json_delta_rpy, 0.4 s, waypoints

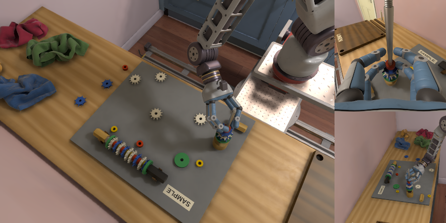R 723 -91 172, 53 74 -42, 81 -58 1, 15, tips 18 -16 145, 18 15 145, -18 19 146, -18 -18 146. Base. Camera 1074 -55 853, -37 -30 -88, -57 82 -4

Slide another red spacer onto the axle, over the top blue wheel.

{"arm": {"position": {"x": 0.0, "y": 0.0, "z": -2.7}, "rotation": {"roll": -0.1, "pitch": 0.1, "yaw": -0.1}, "grip": 0.26, "thumb": {"thumb_x": 0.0, "thumb_y": -8.2, "thumb_z": 1.1}, "index": {"index_x": 0.0, "index_y": 9.8, "index_z": 1.1}, "middle": {"middle_x": 0.0, "middle_y": 5.6, "middle_z": 0.0}, "ring": {"ring_x": 0.0, "ring_y": -6.1, "ring_z": 0.0}}, "base": {"forward": 0.0, "left": 0.1, "turn_left": 0.0}}
